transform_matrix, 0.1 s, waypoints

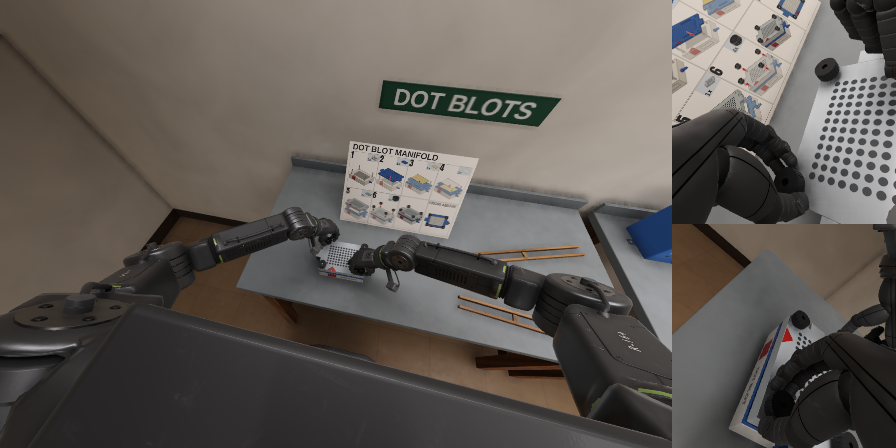R 398 -2 76, 0 -2 -100, 13 99 -2, 23, tips 13 22 105, 20 56 105, 6 58 105, -8 33 55, -18 33 49. L 483 123 78, -2 0 -100, -78 63 2, 22, tips 12 -22 105, 20 -57 105, 5 -57 105, -8 -33 54, -18 -33 49. Base. Camera 123 16 748, 54 12 -83, 22 -98 0
right matrix: -0.991 0.133 0.003 0.398 0.132 0.991 -0.021 -0.002 -0.006 -0.020 -1.000 0.076; gripper: 0.023; thumb: 0.013 0.022 0.105; index: 0.020 0.056 0.105; middle: 0.006 0.058 0.105; ring: -0.008 0.033 0.055; little: -0.018 0.033 0.049
left matrix: -0.629 -0.777 -0.018 0.483 -0.778 0.629 0.005 0.123 0.008 0.017 -1.000 0.078; gripper: 0.022; thumb: 0.012 -0.022 0.105; index: 0.020 -0.057 0.105; middle: 0.005 -0.057 0.105; ring: -0.008 -0.033 0.054; little: -0.018 -0.033 0.049
base: 0.000 0.000 0.000

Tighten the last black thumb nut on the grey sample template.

right matrix: -0.983 -0.181 -0.001 0.401 -0.181 0.983 -0.006 -0.002 0.002 -0.005 -1.000 0.079; gripper: 0.017; thumb: 0.013 0.025 0.105; index: 0.020 0.054 0.105; middle: 0.006 0.055 0.105; ring: -0.008 0.034 0.056; little: -0.017 0.033 0.050
left matrix: -0.343 -0.939 0.000 0.484 -0.939 0.343 0.000 0.125 0.000 0.000 -1.000 0.079; gripper: 0.007; thumb: 0.013 -0.025 0.104; index: 0.020 -0.054 0.105; middle: 0.005 -0.054 0.105; ring: -0.008 -0.034 0.055; little: -0.018 -0.033 0.050
base: 0.000 0.000 0.001
